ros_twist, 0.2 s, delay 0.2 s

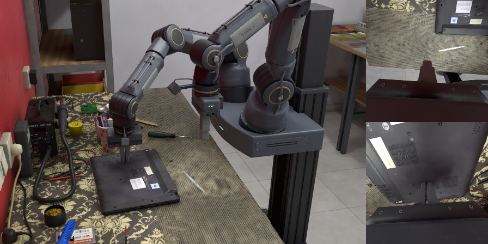R 532 105 37, 0 -26 -97, 100 0 0, 3. L 340 384 233, 0 1 -100, 0 -100 -1, 0. Base. Camera 653 1405 747, -22 -89 -41, -97 24 1

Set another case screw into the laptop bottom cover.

right_twist: {linear: {x: 0.000, y: 0.000, z: 0.000}, angular: {x: 0.00, y: 0.00, z: 0.00}}
right_gripper: {position: 0.018}
left_twist: {linear: {x: 0.000, y: 0.000, z: 0.000}, angular: {x: 0.00, y: 0.00, z: 0.00}}
left_gripper: {position: 0.000}
cmd_vel: {linear: {x: 0.000, y: 0.000}, angular: {z: 0.00}}
